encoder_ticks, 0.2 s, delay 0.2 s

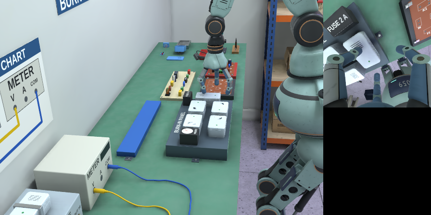R joints -3 16 138 -4 19 155, 303 16 104, -1 -1 -100, -85 -52 2, 92, tips 0 -48 148, 49 29 147, -49 28 147. Torso joints 280. Base. Camera 137 1471 706, 23 -88 -42, -97 -24 -5
2009,2235,3618,2008,2263,3813,92,0,-48,148,49,29,147,-49,28,147,280,0,0,2048

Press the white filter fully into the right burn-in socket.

2009,2051,3647,2032,2407,3788,118,0,-66,147,58,34,147,-59,33,147,281,0,0,2048
